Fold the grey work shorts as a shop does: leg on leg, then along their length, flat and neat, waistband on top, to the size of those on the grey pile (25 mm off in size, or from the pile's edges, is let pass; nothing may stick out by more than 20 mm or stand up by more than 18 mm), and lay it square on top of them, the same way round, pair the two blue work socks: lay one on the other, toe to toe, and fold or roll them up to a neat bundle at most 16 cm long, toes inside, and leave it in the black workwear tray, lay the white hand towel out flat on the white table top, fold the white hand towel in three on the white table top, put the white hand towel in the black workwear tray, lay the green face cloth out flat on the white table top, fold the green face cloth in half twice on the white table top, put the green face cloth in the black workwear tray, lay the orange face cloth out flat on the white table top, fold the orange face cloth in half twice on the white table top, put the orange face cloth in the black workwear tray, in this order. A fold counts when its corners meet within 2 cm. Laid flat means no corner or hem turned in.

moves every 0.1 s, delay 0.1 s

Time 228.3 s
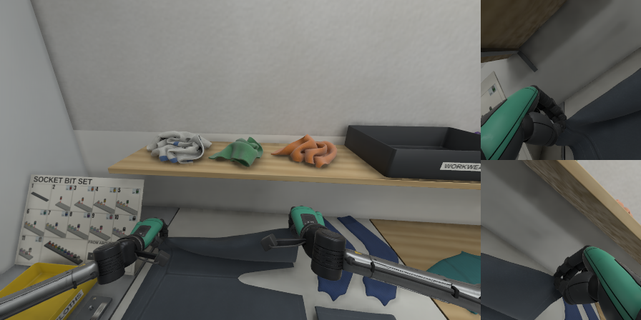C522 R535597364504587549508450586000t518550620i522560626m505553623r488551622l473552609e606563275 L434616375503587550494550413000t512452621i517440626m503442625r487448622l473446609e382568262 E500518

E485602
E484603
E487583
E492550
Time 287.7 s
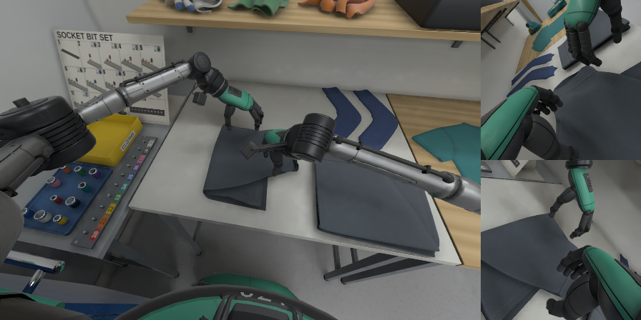C552 R515607333500600499482501598049t515515624i521578626m504579625r488579622l472581609e597566271 L498609371508600500400508504070t515495625i521410626m504410625r488410621l472409608e420555309 E510548

R463515508502507500500t500504500i500498500r500499500l500499500 L501511504i500499500m500500501
R463515508502507500500t500500499r500499500l500499500e462510515 L501511505500498502500t500492500i500503500m500501500r500504500l500504500
R463515509502508500500t500499500r500499500e461508514 L500511505t500500499i500501500m500502500r500502500l500501500
R466513509502507500500t500499500e463507511 L500510504501499501500t500498500i500504500m500505500r500502500l500502500
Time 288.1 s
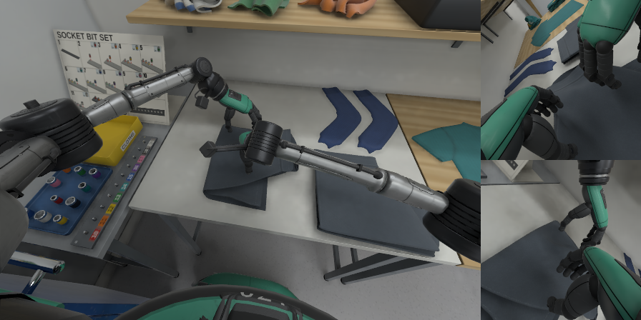C552 R499613338500600501493499600043t515519624i521576626m504577625r488578622l472580609e580571279 L497614373505600499400505501064t515492625i521412626m504413626r488415622l472413610e423556310 E510548

R478508504502504500500e477505505 L500507502i501500500m500501500
R493502501 Lt500485499i500507500m500503500
Lt500499500i500501500m500501500
Lt500495499i500504499m500503499
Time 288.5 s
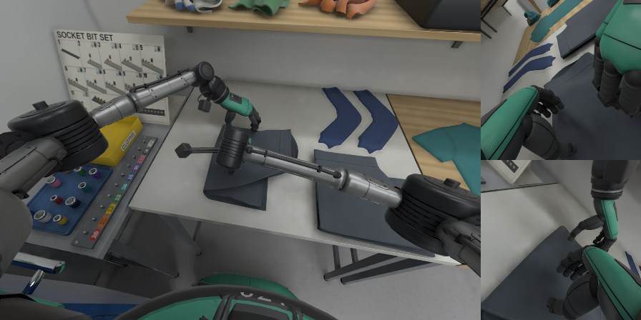C552 R489617340501600503500497600044t515517624i521576626m504577625r488577622l472579609e570573282 L497617374504600500400504500056t515487625i521416626m504416626r488417622l472415610e425557310 E510548

Lt500506500i500499500m499500500
Lt500504500
R499503500 L500502500i500499500m500499500
R500508500 L500508500
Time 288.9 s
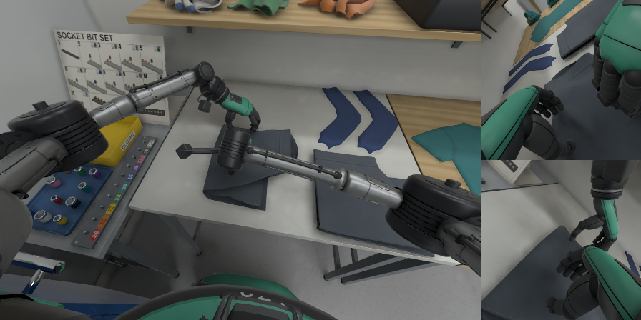C552 R490617340500600504500496600044t515517624i521576626m504577625r488577622l472579609e570573282 L497617374504600500400504500054t515487624i521418626m504418625r488417622l472415610e425557310 E510548

R500512499 L500513500
R500514500 L500514500
R500514500 L500513500
R500513500 L499513500
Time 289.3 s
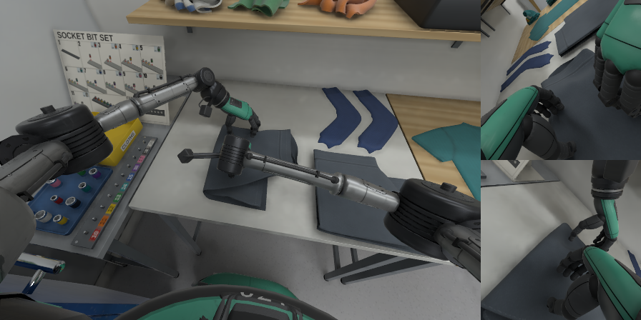C552 R489622340501600503500497600044t515517624i521576626m504577625r488577622l472579609e569575281 L497622375504600500400504500056t515488624i521418625m504418625r488417622l472415610e426559310 E510548

R500511500 L500510499
R500506499 L500506499
R500503499 L500504500
hold
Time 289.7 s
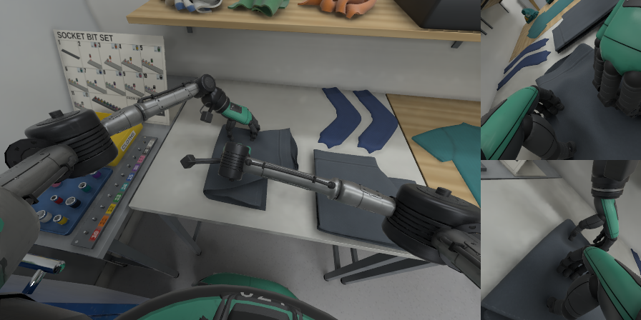C552 R489626340500600504500496600044t515518624i521576626m504576625r488577622l472579609e569576280 L497626375504600500400504500056t515489624i521418625m504418625r488417622l472415610e428561309 E510548

R500502500
Rt500499500 Lm500500501
hold
R500502500
L500502500m500499500
Rm500499500 Lt501499500
hold
Rt500499501 Li500500501
Ri500501500
hold
Lt501498500
hold
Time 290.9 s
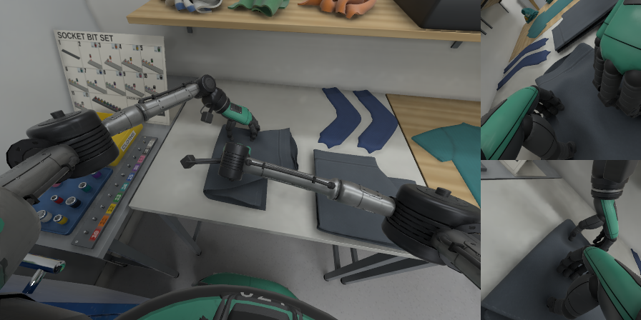C552 R489626341500600504500496600044t515518625i521576625m504576625r488577622l472579609e569576280 L497626375504600500400504500056t515489624i521418626m504418625r488417622l472415610e428561310 E510548

Li500499499m500499500
Rt500498500
hold
R501503499500499500500 L499503499499498500500
R502502498500496500500m500501500 L496503499499495500500m500499501
R502502497500493500500t500498499i500500499 L494502499500494500500
R503503497500493500500 L493502498500493501500
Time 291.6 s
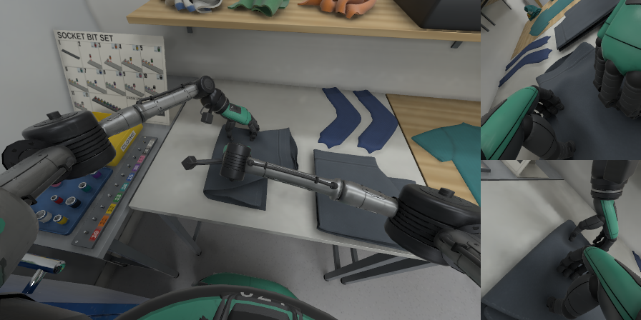C552 R490626340500600504496496600044t516518625i521577625m504577625r488577622l472579609e570576280 L497626375504600500400504496055t514487624i521417625m504417626r488417622l472415610e427561309 E510548

R503502497499493500500 L493503498500492501500m499500500
R504502497499493500500 L493503498500493500500t502502500
R503502498500493500500t499499501i500501501r500498500l500498500 L493503499499493500500m499501499
R503502498500493500500t499504500i500498501m500499500r500495500l500495500 L492503499499493500500
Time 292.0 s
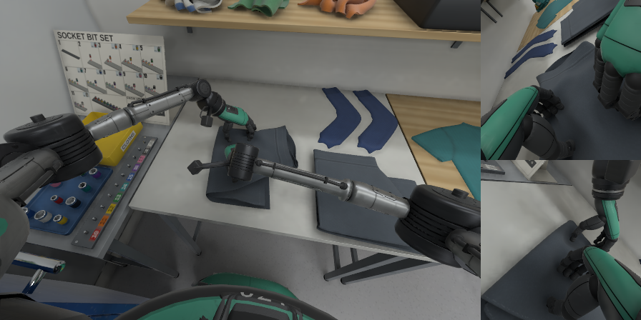C552 R491626339500600503485497599045t516517624i521577625m504577625r488577622l472579609e574576279 L494626374503600501401504486055t515486624i521417625m504416626r488417622l472415610e421561307 E510548

R504502498500493500500t500509499i500496500m500498499 L493503498500493500500t502503501i500501501
R503503498500493500500m500497499l500496500 L492503498500492500500t502503501m500501501
R503503498500494500500t499505500m500497500r500498500 L494503498500494500500t502504501
Rt499501501r500498500l500498500 Lt502504500m501502500
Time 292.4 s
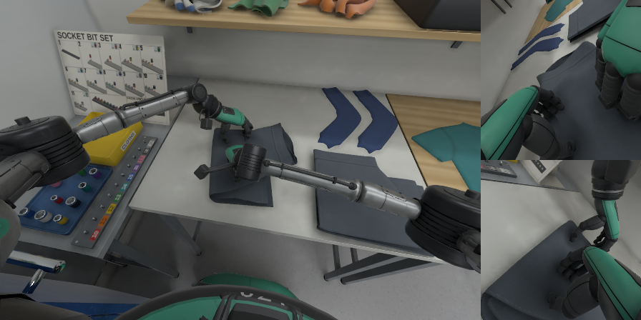C552 R492626338499600504475496597036t517524623i521575625m504575624r488572622l472574609e577575279 L492626374504600501403504475055t515487625i521417626m503417625r488417622l472415610e416561306 E510548

Rt498499501i500499500l500498500
R501502501499500500500m500498500r500498500l500497500 Lt502504500
Ri500499500r500498500 Li500500499
Rt498498500
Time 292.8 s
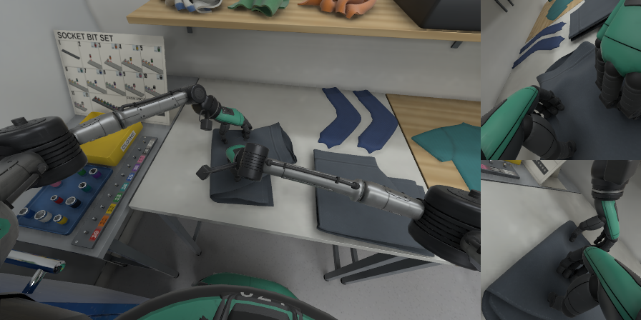C552 R492626338499600504474496596035t517524624i521574625m504574625r488570622l472571609e578574278 L491626373504600502403504474055t515488625i521418626m504418625r488417622l472415610e415561305 E510548

R501503500
R501504500500500499500r500499500 L497504500499499501500
L496505500t501504500
R502505499 L497506500m499500500
hold
